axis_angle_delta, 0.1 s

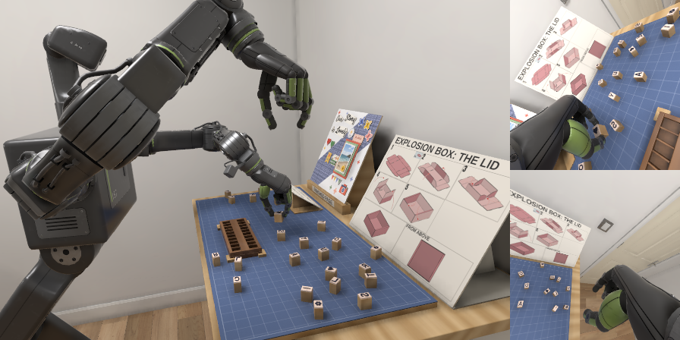R 486 -244 376, -1 0 -100, 94 -34 -1, 21, tips 15 22 124, 16 72 125, 6 44 74, -10 40 66, -22 39 60. L 500 48 89, 8 17 -98, -93 36 -1, 10, tips 15 -28 124, 15 -62 125, 7 -44 71, -9 -41 63, -21 -39 57. Base. Camera 386 -859 456, 6 96 -26, 99 -8 -7

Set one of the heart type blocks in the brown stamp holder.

right position: 0.0 0.0 0.0; gripper: 2.1; thumb: 0.0 0.0 0.0; index: 0.0 0.0 0.0; middle: 0.0 0.0 0.0; ring: 0.0 0.0 0.0; little: 0.0 0.0 0.0
left position: -5.9 -0.4 -0.1; rotation: 0.00 0.02 1.00 18.2; gripper: 0.0; thumb: 0.0 -0.6 -0.1; index: 0.1 0.6 -0.2; middle: 0.0 0.0 0.0; ring: 0.0 0.0 0.1; little: 0.1 0.0 0.1
base: 0.0 0.0 0.0
